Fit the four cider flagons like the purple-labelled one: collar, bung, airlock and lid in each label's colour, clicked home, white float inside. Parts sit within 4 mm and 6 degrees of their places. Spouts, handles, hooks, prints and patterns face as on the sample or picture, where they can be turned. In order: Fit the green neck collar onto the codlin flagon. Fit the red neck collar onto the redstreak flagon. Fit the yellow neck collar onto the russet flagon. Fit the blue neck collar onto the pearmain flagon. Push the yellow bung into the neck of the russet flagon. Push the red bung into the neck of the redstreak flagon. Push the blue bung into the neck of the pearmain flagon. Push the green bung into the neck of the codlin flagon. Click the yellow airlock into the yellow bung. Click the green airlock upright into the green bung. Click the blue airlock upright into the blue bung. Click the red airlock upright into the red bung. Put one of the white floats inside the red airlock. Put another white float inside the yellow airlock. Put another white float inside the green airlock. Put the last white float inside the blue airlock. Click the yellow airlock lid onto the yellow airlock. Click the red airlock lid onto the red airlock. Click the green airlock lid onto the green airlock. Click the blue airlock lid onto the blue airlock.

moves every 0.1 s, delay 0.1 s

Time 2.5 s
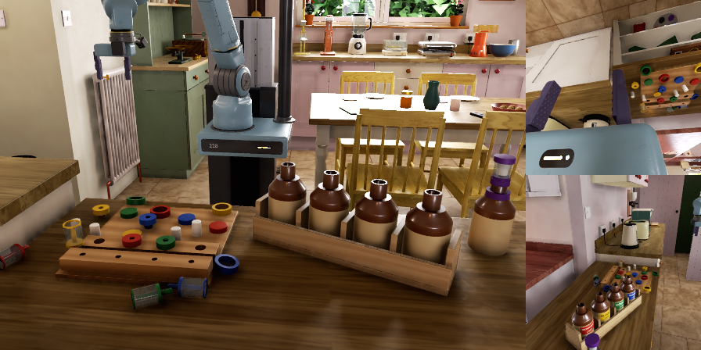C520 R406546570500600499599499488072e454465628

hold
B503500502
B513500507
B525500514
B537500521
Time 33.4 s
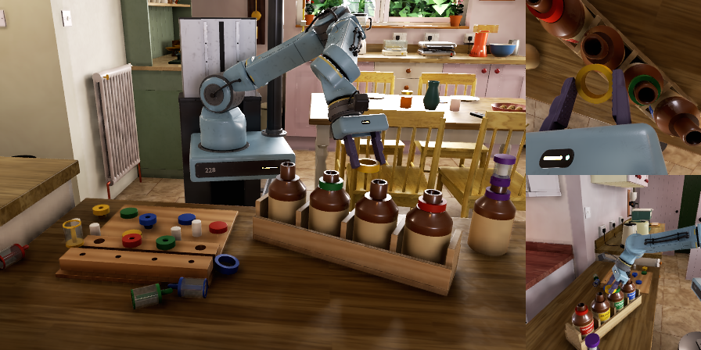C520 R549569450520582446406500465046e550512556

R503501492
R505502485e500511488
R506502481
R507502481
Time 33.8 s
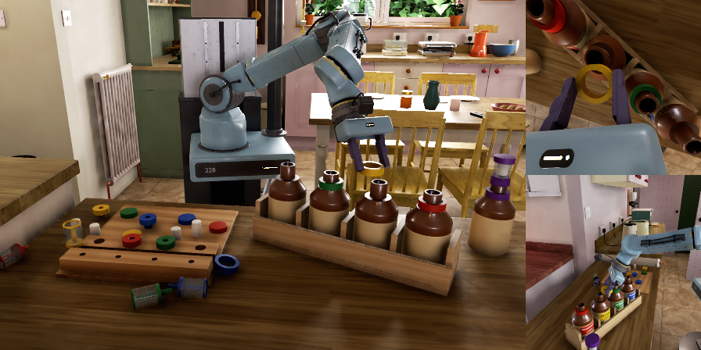C520 R551570446520582446406500465046e550514553

R506503484
R504504490
R501505496
R500507499
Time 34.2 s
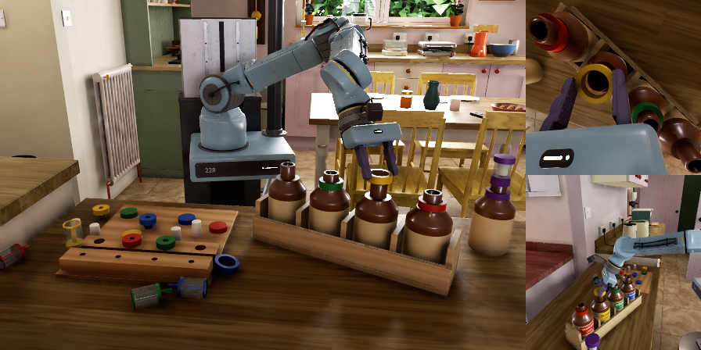C520 R553571440520582446406500465046e549518547

R500510500
R500512500
R500513500
R500513500
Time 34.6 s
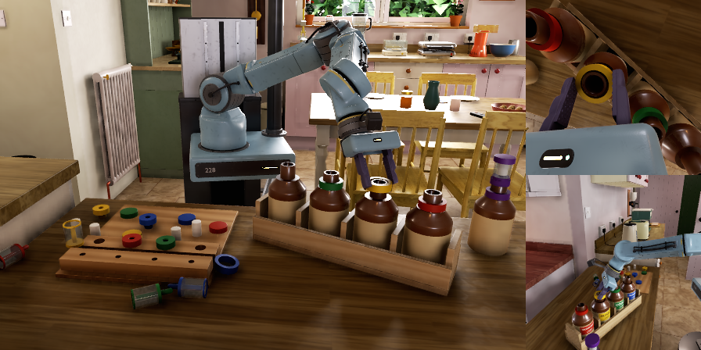C520 R553576440520582446406500465046e549520547

R500510500
R500507500
R500504500
hold
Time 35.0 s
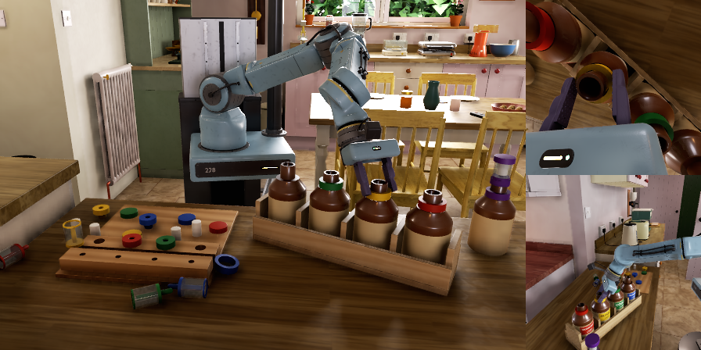C520 R553579440521582446406501465046e550522546

hold
R500503500
R500501500500500501509
R500500500
R500498500
R499497500
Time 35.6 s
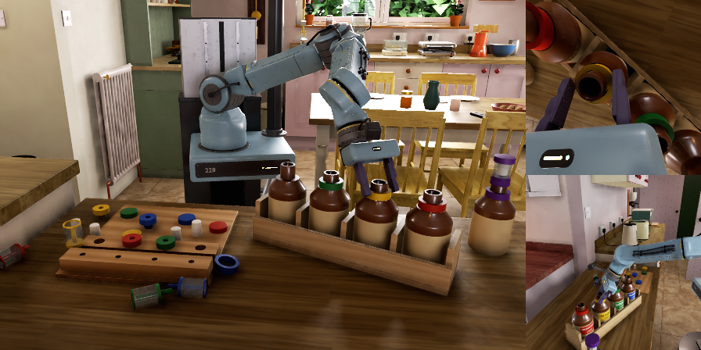C520 R553580440520582446406500465055e550522546

R498497500
R497492502
R495486504
R491482504501498500500
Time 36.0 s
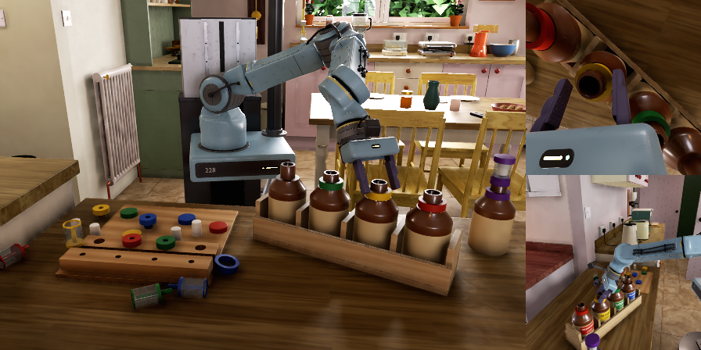C520 R552577440520582446406500465055e550520547

R484482502501496500500
R471488498501494501500e487488491
R461495493502492502500
R454502489502489502500
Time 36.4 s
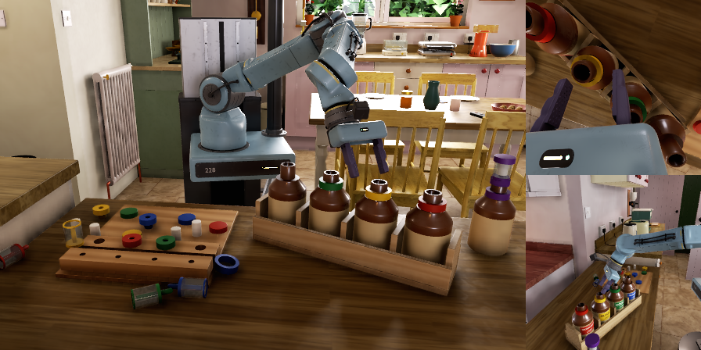C520 R545570441522582448408500460055e546514546

R452505488502488502497
R451509488502488503497
R451512488503487503500e471503469
R453515489503486502500e470507468
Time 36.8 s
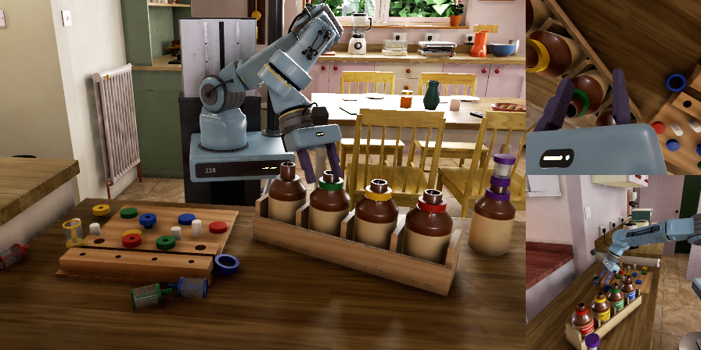C520 R524573436527585455417497445052e534511534

R454520489502486503500
R456525490502485503500
R460528491502485503500
R463532492501485503500
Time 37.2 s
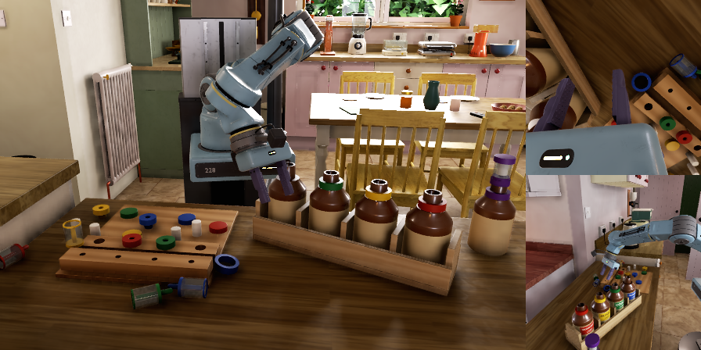C520 R503581431532588464431496428052e520515520

R467536493501485504500
R473537494501488503500
R480533496501491502500
R490523498500494502500
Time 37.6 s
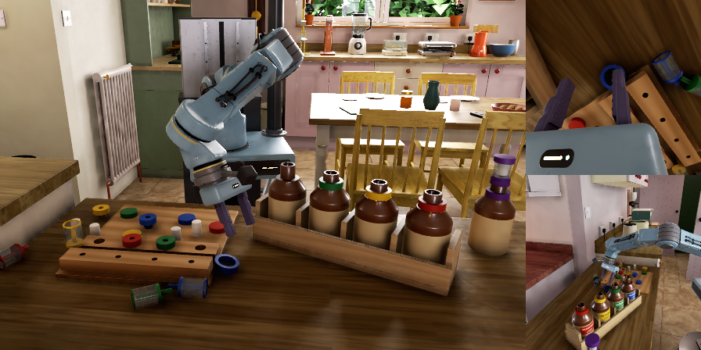C520 R489596428534590473448494415052e508525509

R496514499e500512496
R499506500e502507498
hold
hold
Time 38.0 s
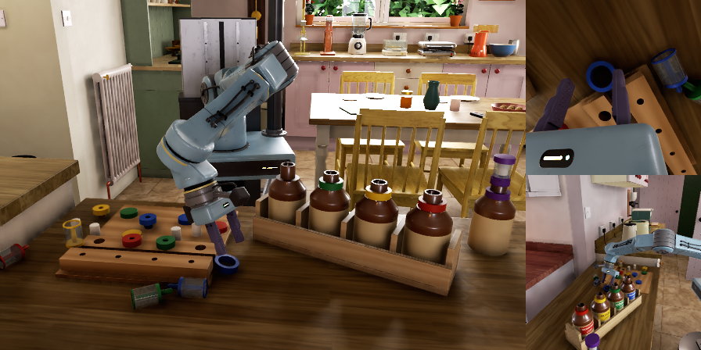C520 R486603427534590475453493412052e507531507

hold
R500502500501498500500
R499504499502496500500
R498509499502493499500
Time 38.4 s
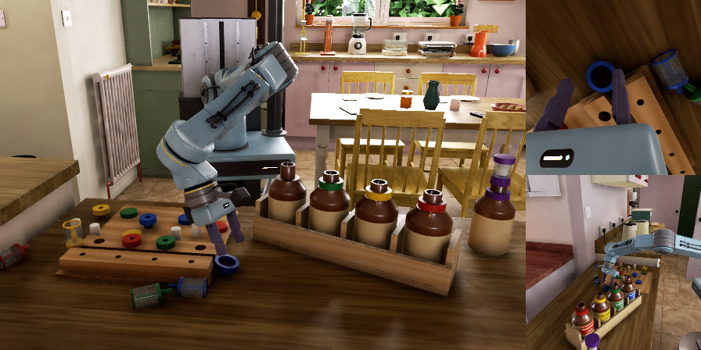C520 R486604427535591476455494411052e506531506

R499512499503492499500
R499512498502494500500
R500512499501496500500
R500511500501498500500
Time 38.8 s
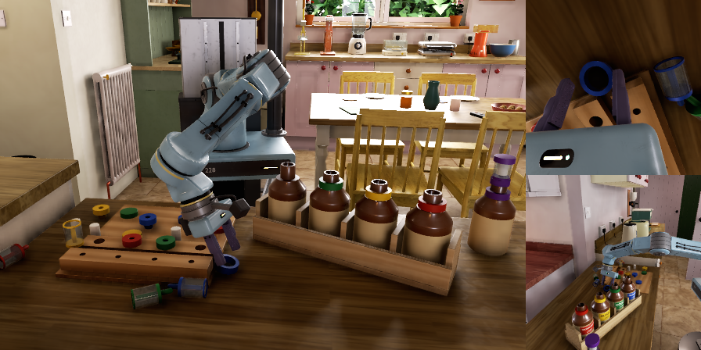C520 R485608427537591482463497407052e502535504

R499510500
R499506499
R500504500500500500492
hold
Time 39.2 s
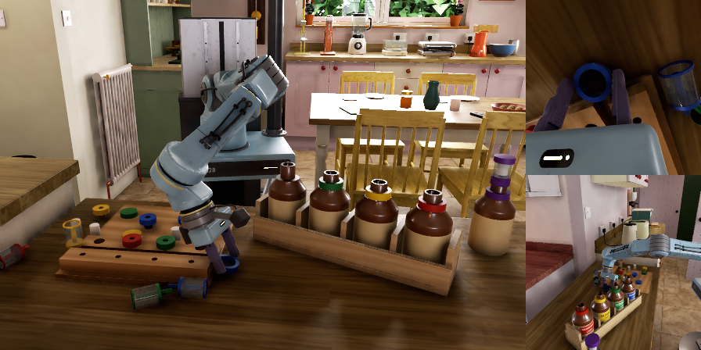C520 R485612426537591484465498406052e501538503

R501501501
R501500501
R501500501
R500500501500500500496
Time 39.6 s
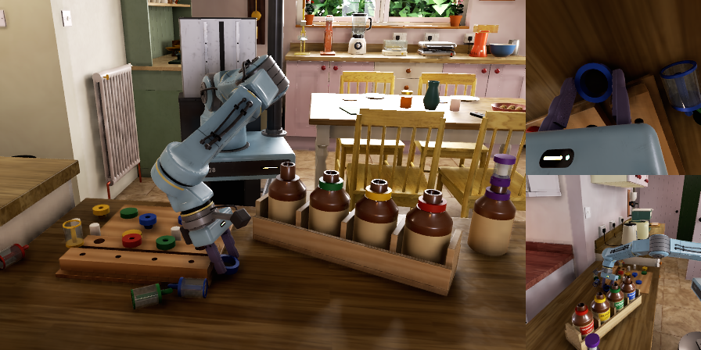C520 R485613427537591484465498406047e501538503

hold
R500500500
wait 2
R500496500
R500490501
R500481505499502500500
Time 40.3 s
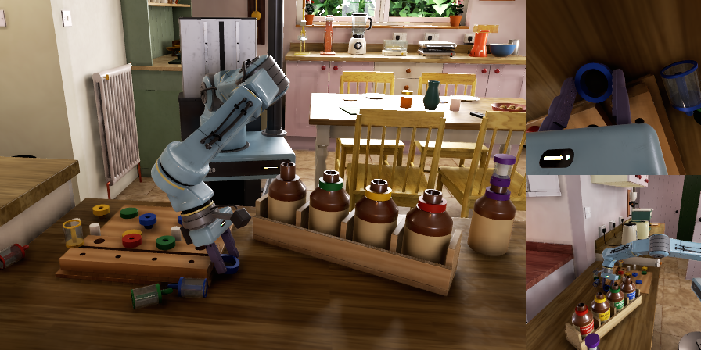C520 R485612427537591484465498406046e501538503

R501473511499504499500
R503466520500507499500
R503463528500510498500
R505463533500512498500e525462528
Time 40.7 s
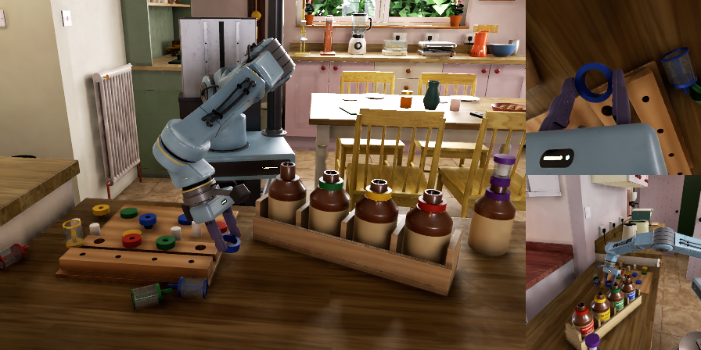C520 R486601432537591480459497409046e506527508

R506462536499514498500
R508463537499516498500
R508465537499517497500
R511467537498518497500
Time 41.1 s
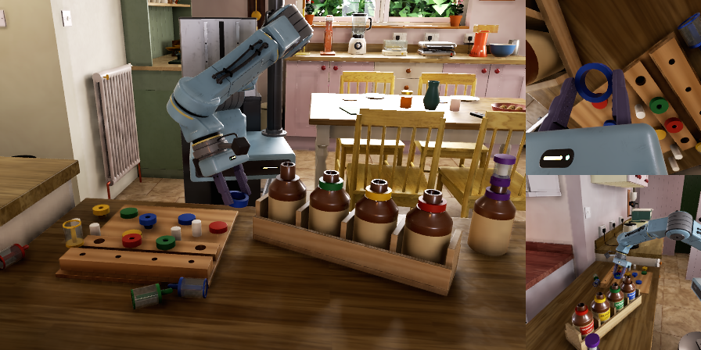C520 R488587445536589472443497418046e516510522

R515468538498521497500e527469550
R520473537497523498500
R525479535497526498500
R529488532496528497500
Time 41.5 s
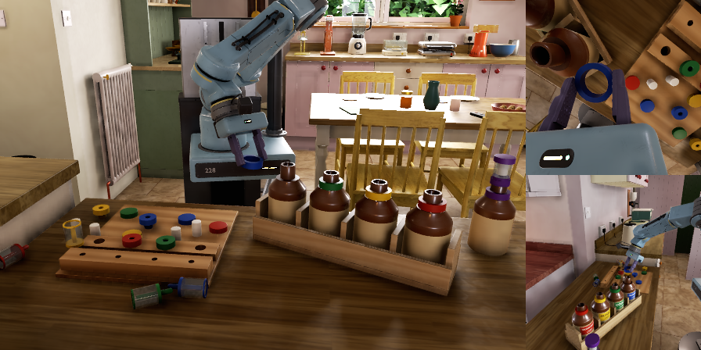C520 R495571464529586458419499442046e528496543

R530497525495527498500e537504553
R525502516496521499500e531511539
R517503509498513499500e519510523
R507503503499506499500
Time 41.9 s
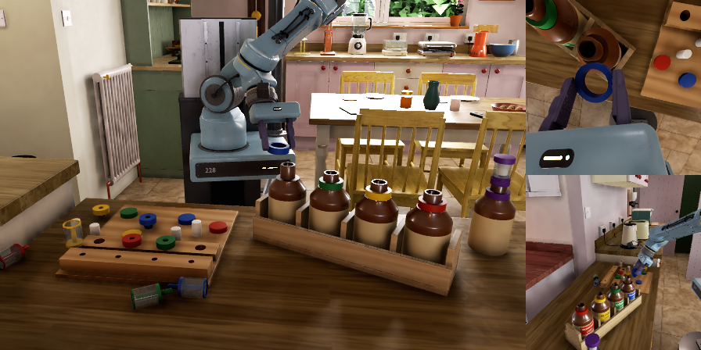C520 R507569475513582445403500477046e543496565

hold
hold
R500500500
hold
R501501496
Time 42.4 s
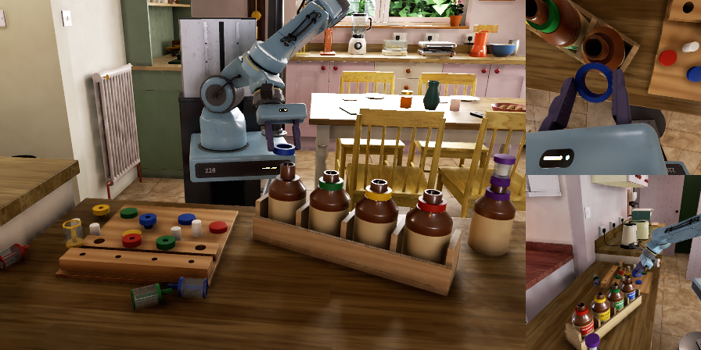C520 R509569476511582444402500482046e545497568

R501501491
R502502485
R503502481
R503503481
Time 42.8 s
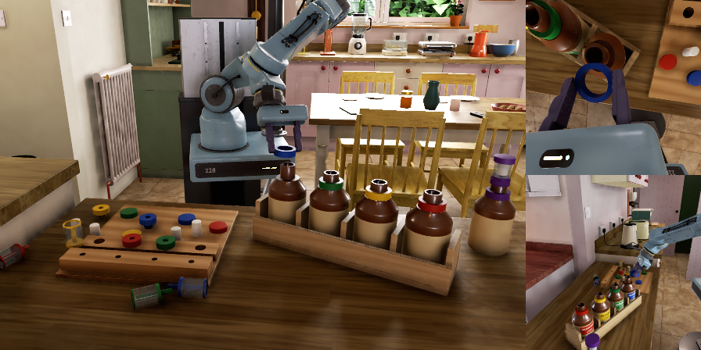C520 R509570473511582444402500482046e544498565

R502503484
R501504490
R501505496
R501508499
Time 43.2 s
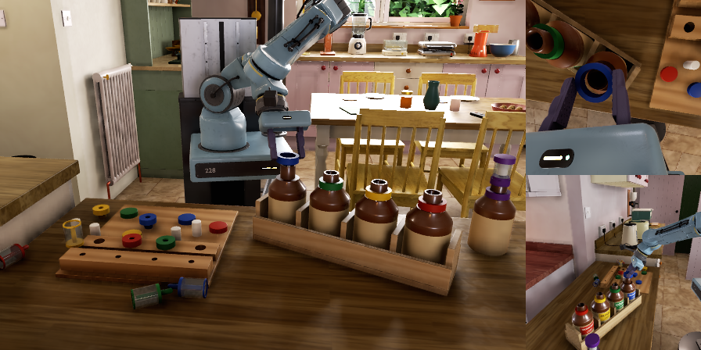C520 R510571466511582444402500482046e544500559

R500510500
R499512501
R500513501e505510496
R500512500
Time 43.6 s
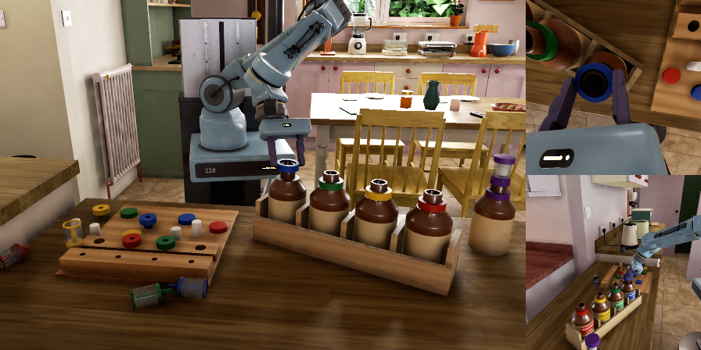C520 R510575465511582444402500482046e545503558

R500510500
R500506500
R500504500
hold
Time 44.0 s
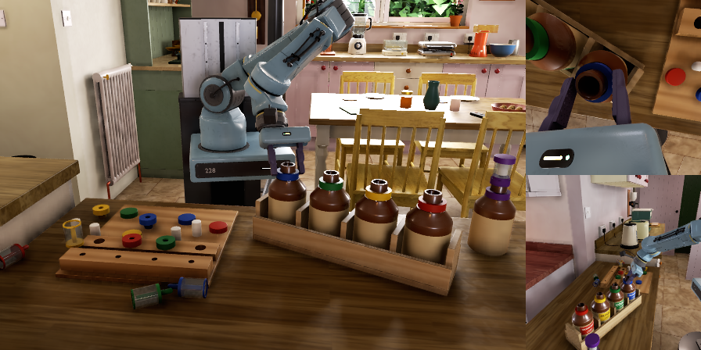C520 R510580465511582443402501482046e546506556

hold
hold
R500502500
R500501500500500501510
R500500500500500501509
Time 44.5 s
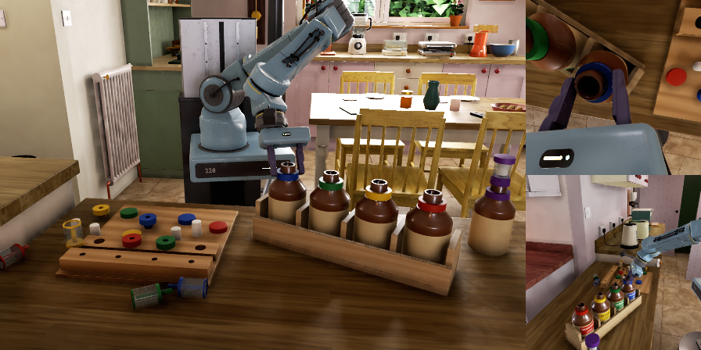C520 R510580465512582443402501482047e546505556

R500498500
R499497500
R498497500
R498492502
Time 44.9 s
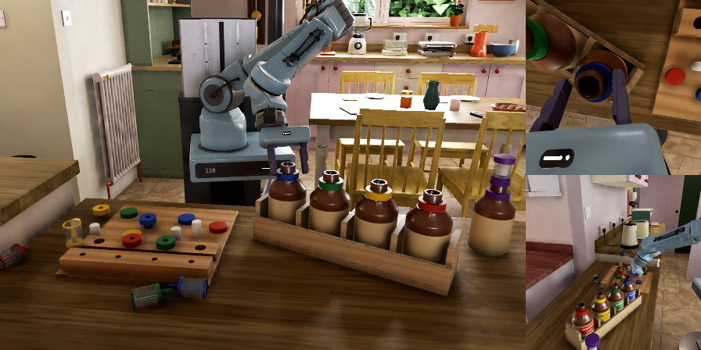C520 R510579465511582443402501482055e546505556

R496486505
R491482507500501500500
R484482509501503500500
R471487510500506500500e493490501
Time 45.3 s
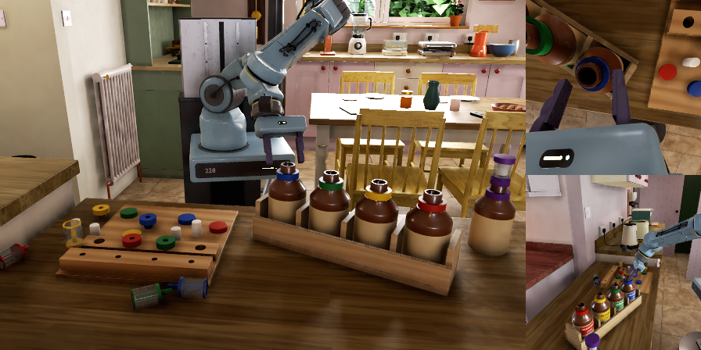C520 R507573468510582443401500483055e544501559

R459495510500508500500e492494493
R451501510500509500500e489496485
R448503510500510500487
R448505510500510501500
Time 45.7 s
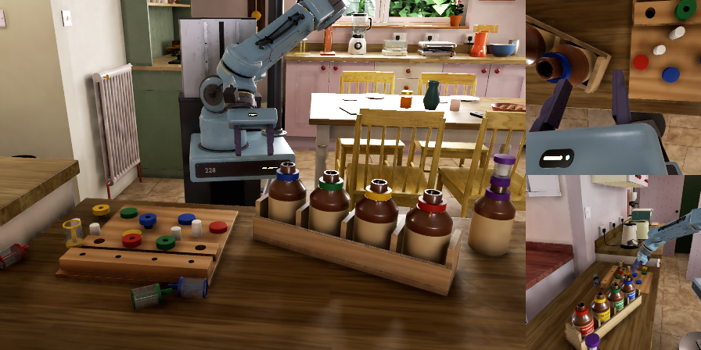C520 R489571472503582442400501495055e540498556

R448507510500510500500e484501476
R448510511501510500500
R449511510501510500500
R450512510500510500500e479506470
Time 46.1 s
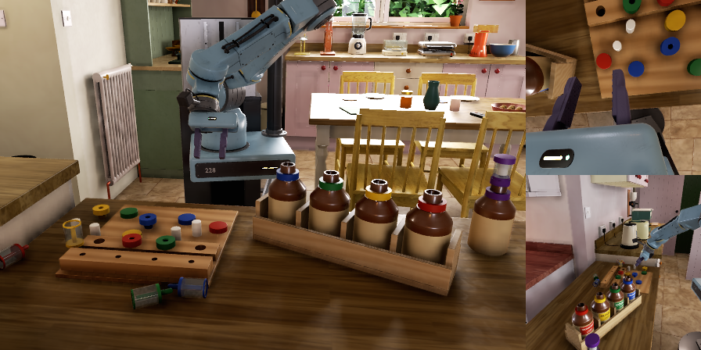C520 R466575477494582443401500510042e532497546

R451514510500509500500e478510468
R450516510500509500500
R450517510500510500500
R452519510500510500500
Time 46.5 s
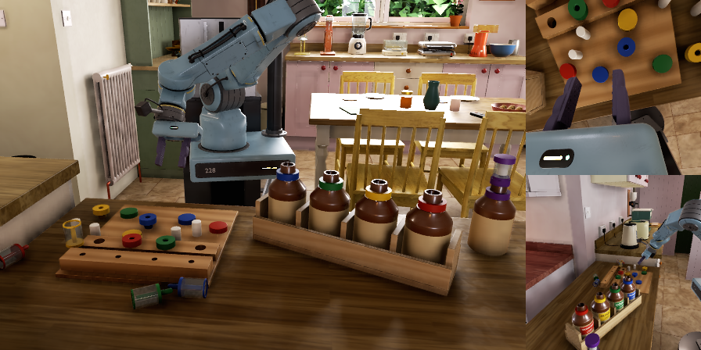C520 R443581481487582444403501524042e521501532

R452520510500509501500e468518467
R453521510500509500500e467521468
R454522510500509500500
R454523509500509500500
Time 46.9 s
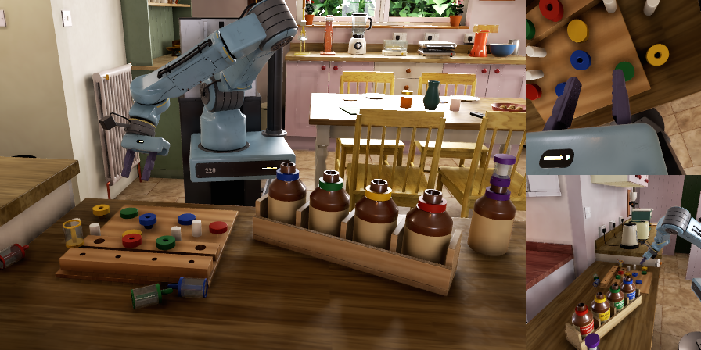C520 R425589485479582447407500536042e506508518

R456524509500509500500
R462525508500507500500
R471523507500505500500e474525482
R484518504500503500500e486519488
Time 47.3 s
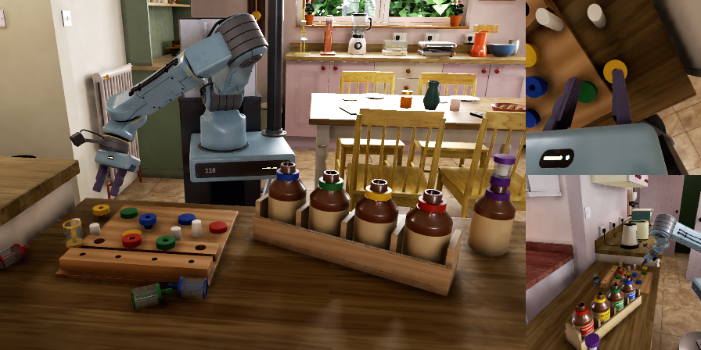C520 R405601490473582450413500549042e489517507

R493512501
R498505501
hold
R501500500
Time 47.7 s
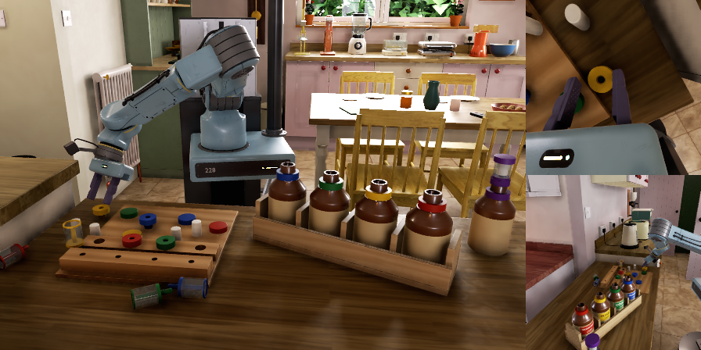C520 R401605490472582450414500550042e485522504

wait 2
R500503500
R500506499
R501511499
R501513500
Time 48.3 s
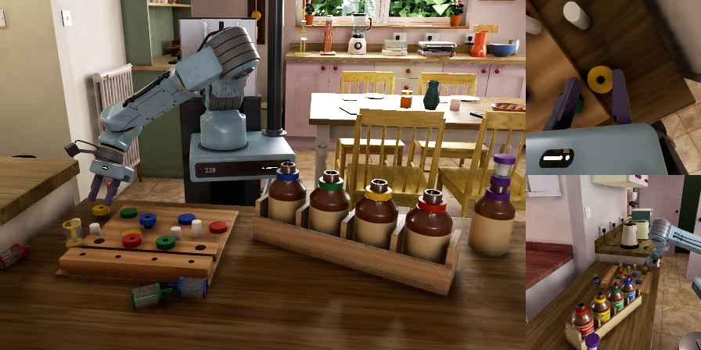C520 R402606490472582450413500550042e485523504

R500511500
R500506500500501500479
hold
R501501500
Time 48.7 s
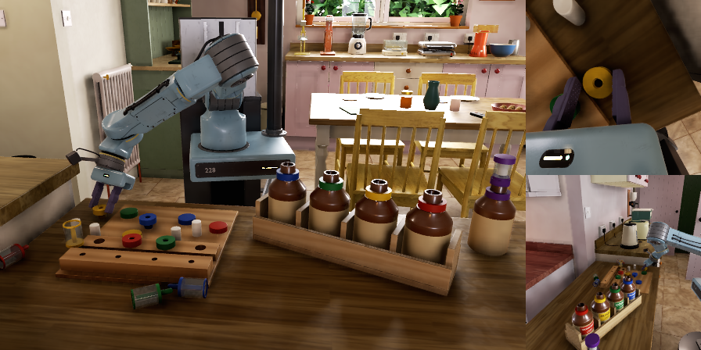C520 R402611490471582450414500551041e484527502

hold
R501500499
hold
hold
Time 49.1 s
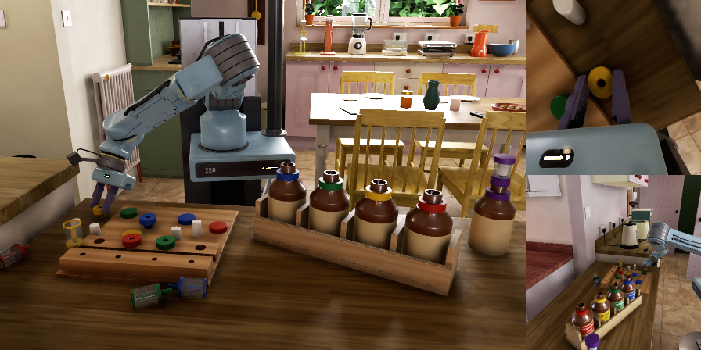C520 R402611490471582451414501551028e485527502

hold
R500496500500500500492
R501490500
R506482498500499500500
